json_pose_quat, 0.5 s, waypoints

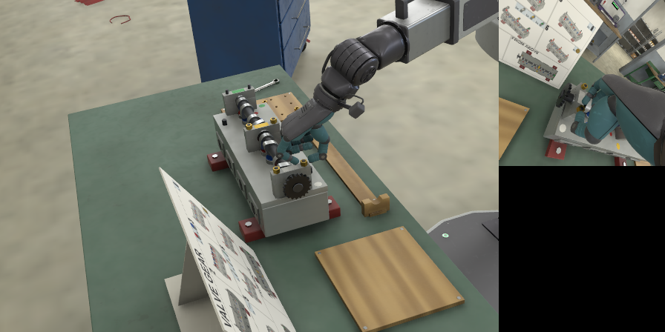R 708 183 147, -1 -1 -100, 97 -22 -1, 2, tips 18 32 104, 18 64 105, 7 34 80, -8 29 72, -17 31 63. Base. Camera 1052 1185 850, -19 -81 -55, -95 30 -12
{"arm": {"position": [0.708, 0.183, 0.147], "rotation": [0.003, 0.782, 0.623, -0.008], "gripper": 0.002, "thumb": [0.018, 0.032, 0.104], "index": [0.018, 0.064, 0.105], "middle": [0.007, 0.034, 0.080], "ring": [-0.008, 0.029, 0.072], "little": [-0.017, 0.031, 0.063]}, "base": [0.000, 0.000, 0.000]}

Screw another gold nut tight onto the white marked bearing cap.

{"arm": {"position": [0.712, 0.182, 0.147], "rotation": [0.001, 0.357, 0.934, -0.004], "middle": [0.006, 0.035, 0.085], "ring": [-0.009, 0.031, 0.078], "little": [-0.018, 0.032, 0.070]}}
